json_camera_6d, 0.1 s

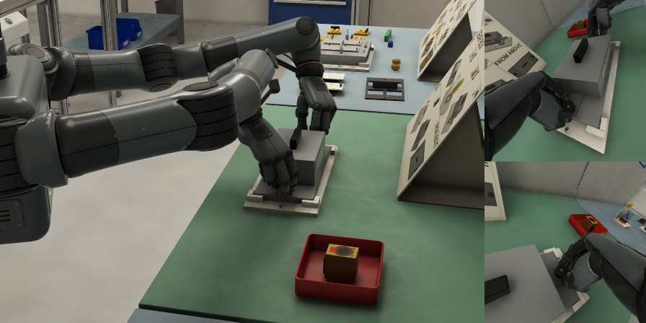R 80 42 1442, 22 84 49, 43 36 -83, 13, tips 7 32 123, 25 63 125, 6 61 124, -13 41 63. L 145 -56 1669, -20 94 28, -51 -34 79, 11, tips 15 -33 122, 25 -66 125, 6 -54 122, -14 -43 56. Base. Camera 666, -1 -92 -40
{"right": {"position": [0.080, 0.042, 1.442], "rotation": [0.874, -0.395, 0.283, 0.430, 0.361, -0.827], "gripper": 0.013, "thumb": [0.007, 0.032, 0.123], "index": [0.025, 0.063, 0.125], "middle": [0.006, 0.061, 0.124], "ring": [-0.013, 0.041, 0.063]}, "left": {"position": [0.145, -0.056, 1.669], "rotation": [-0.837, -0.012, -0.546, -0.510, -0.341, 0.789], "gripper": 0.011, "thumb": [0.015, -0.033, 0.122], "index": [0.025, -0.066, 0.125], "middle": [0.006, -0.054, 0.122], "ring": [-0.014, -0.043, 0.056]}, "base": [0.000, 0.000, 0.000]}

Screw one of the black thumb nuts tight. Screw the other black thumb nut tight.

{"right": {"position": [0.085, 0.042, 1.445], "rotation": [0.873, -0.400, 0.281, 0.432, 0.363, -0.826], "gripper": 0.040, "thumb": [0.015, 0.013, 0.124], "index": [0.026, 0.079, 0.125], "middle": [0.006, 0.081, 0.125], "ring": [-0.013, 0.041, 0.065]}, "left": {"position": [0.144, -0.053, 1.667], "rotation": [-0.840, -0.023, -0.542, -0.503, -0.342, 0.794], "gripper": 0.009, "thumb": [0.014, -0.033, 0.122], "index": [0.025, -0.067, 0.125], "middle": [0.006, -0.055, 0.121], "ring": [-0.013, -0.043, 0.056]}, "base": [0.000, 0.000, 0.000]}
